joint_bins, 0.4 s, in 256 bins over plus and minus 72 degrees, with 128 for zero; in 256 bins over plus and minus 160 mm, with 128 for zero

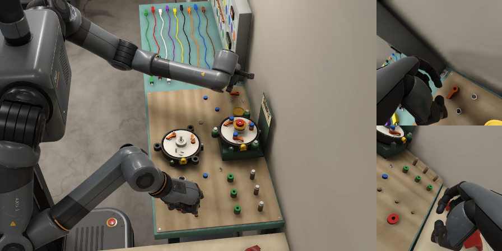R joints -16 32 -6 141 17 -82 24, 430 -280 116, 0 0 -100, 100 1 0, 4, tips 18 32 108, 25 61 109, 6 44 75, -13 40 66. L joints 37 18 -28 69 -4 -98 93, 656 260 43, -2 0 -100, -36 -93 1, 6, tips 17 -31 108, 25 -62 109, 6 -44 75, -13 -40 66. Torso joints 725. Base. Camera 367 -922 1148, 7 67 -74, 99 -10 1

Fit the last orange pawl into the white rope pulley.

128 128 128 128 128 128 128 10 128 128 128 128 128 128 128 128 128 128 128 128 130 127 129 122 128 130 132 16 128 128 128 128 128 128 128 128 128 128 128 128 128 128 128 128
